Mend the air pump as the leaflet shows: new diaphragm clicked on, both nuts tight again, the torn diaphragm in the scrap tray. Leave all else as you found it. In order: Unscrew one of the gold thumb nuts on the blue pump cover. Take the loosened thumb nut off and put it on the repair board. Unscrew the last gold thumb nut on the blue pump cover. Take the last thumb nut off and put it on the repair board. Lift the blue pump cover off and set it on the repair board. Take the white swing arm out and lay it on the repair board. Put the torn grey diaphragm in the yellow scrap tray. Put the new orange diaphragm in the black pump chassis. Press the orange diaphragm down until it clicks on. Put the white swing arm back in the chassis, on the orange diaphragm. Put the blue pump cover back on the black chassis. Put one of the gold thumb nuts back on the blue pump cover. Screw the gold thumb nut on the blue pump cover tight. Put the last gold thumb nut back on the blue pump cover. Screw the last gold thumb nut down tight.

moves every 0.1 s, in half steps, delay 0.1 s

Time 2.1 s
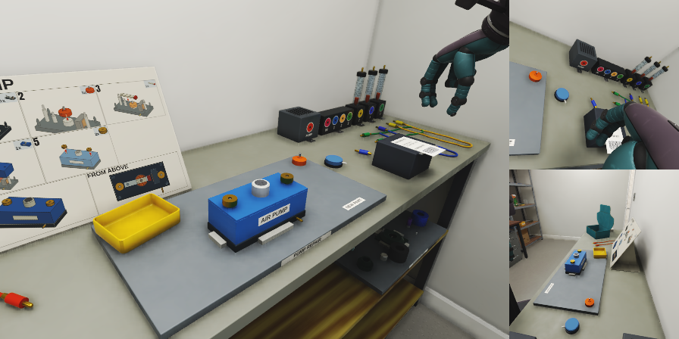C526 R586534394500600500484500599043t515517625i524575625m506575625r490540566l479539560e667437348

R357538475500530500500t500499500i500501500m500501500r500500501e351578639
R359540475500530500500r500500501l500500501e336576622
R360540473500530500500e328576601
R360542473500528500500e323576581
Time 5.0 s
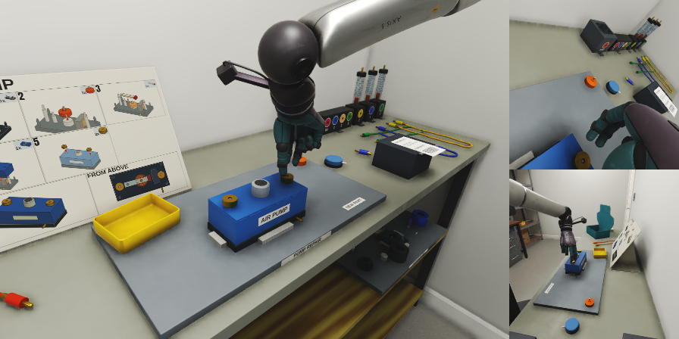C526 R519564383500600500538500592036t515523624i523573625m506573625r490540566l479539559e588479382

R504522498t500503500i500496500m500496500
R502512498i500496500m500496500
R502506498t500503500i500496500m500496500
Rt500503500i500496500m500496500
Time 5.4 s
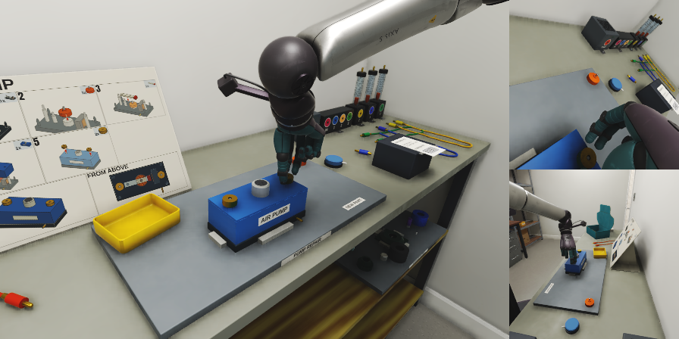C526 R520567383500600501538499592029t515525624i523569625m506569625r490540567l479539560e588480382

Rt500503500i500496500m500496500
Rt500503500i500496500m500496500
Rt500503500i500496500m500496500
Rt500503500i500496500m500496500
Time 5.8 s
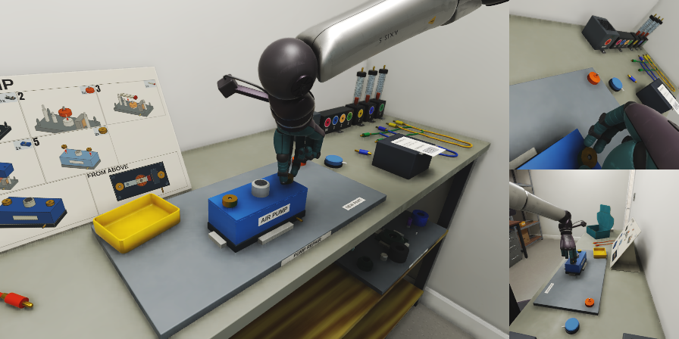C526 R519567383500600501538499592021t515528624i523564625m506564625r490540567l479539560e588480382

Rt500499500i500495500m501500500
Rt500504499i500498499m500499499r500500499l500500499
Rt501512497i499496498m500495498r500500497l500500498
Rt501515496i499495498m500494498l501500497
Rt500511497m500495498r500500497
R502500498500486500500t500512497m500494498r500500497l501501497
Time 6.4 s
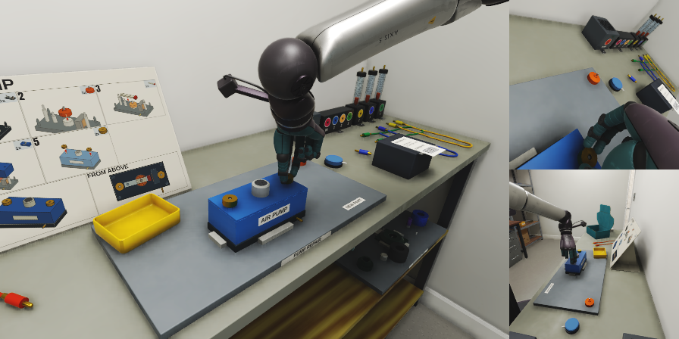C526 R519567383500600501538499592018t516530624i524562625m506563625r490540564l479539558e588480382

R502500498500464500500i499494498r500500497e524486506
R502498498500442500500r500500497l500500498
R504498500500428500500r500500497l500500498
R502498498500426500500e555462510
